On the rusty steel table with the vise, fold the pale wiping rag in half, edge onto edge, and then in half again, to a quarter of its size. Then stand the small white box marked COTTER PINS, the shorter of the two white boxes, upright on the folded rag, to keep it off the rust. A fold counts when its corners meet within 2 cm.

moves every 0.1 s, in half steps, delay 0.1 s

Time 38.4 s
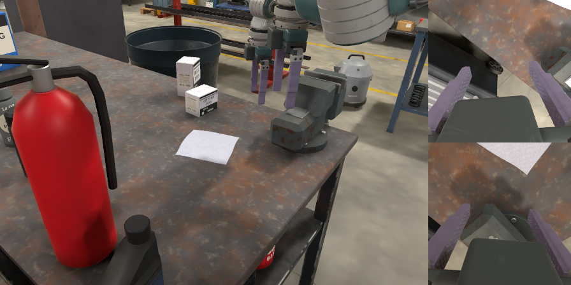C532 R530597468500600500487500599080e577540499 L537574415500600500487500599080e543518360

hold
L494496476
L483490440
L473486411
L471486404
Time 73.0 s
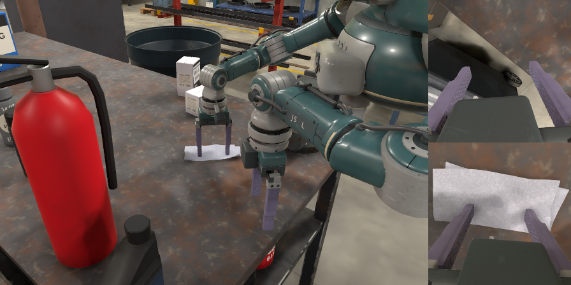C532 R499639458500600500599500511070e544570490 L523610368500600500487500599080e555553323

R482490500
R492478506500502500490
R496476520500506500500
R497484534500510500500
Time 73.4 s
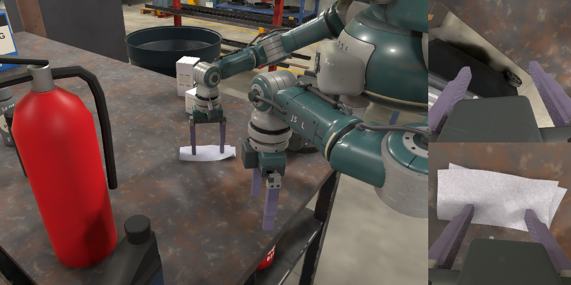C532 R496636458500600500599500510070e542569488 L523610368500600500487500599080e555553323

R496496541500510500500
R494506537500508500500
R493514523
R498520509
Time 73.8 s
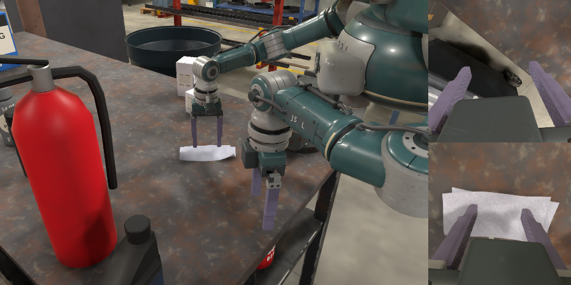C532 R495636465500600500600500505060e543568491 L523610368500600500487500599080e555553323

R500520500
R503516500
R507510501
R516506500502500501490
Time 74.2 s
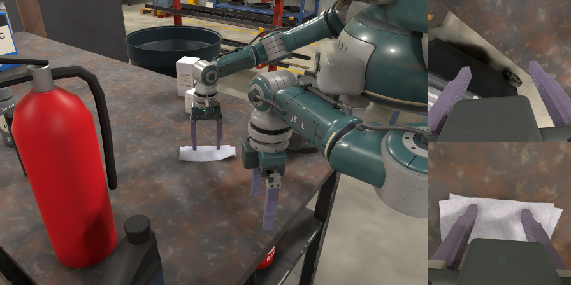C532 R495639466500600500600500504060e544568490 L523610368500600500487500599080e555553323

R523506501500500500490
R526506501500500500490
R526506501e511496518
R526506501501500498490
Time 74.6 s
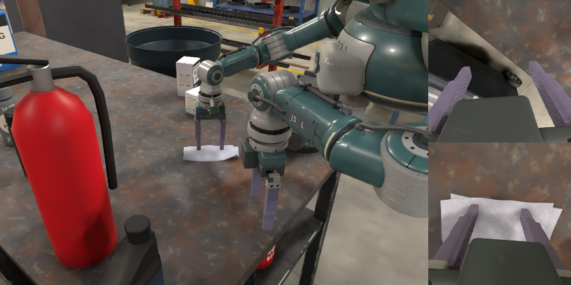C532 R498639466499600500600501504053e546569493 L523610368500600500487500599080e555553323

R518506500501500498493
hold
hold
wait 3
R513506500498500499503
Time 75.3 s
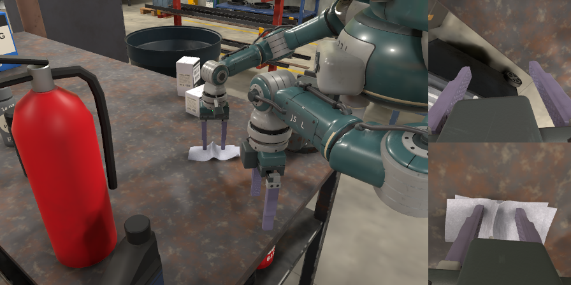C532 R500639466500600500600500504043e547568495 L523610368500600500487500599080e555553323

R520508501498500499490
R526508501500500500490
R526508501501500498490
R526508501501500498490
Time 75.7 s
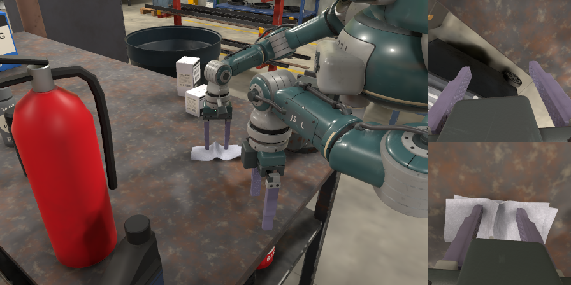C532 R503639466499600500600501504045e548568497 L523610368500600500487500599080e555553323

R526508501501500498490
R526508501500500500490
R527508499498500499490
R521508500498500499490
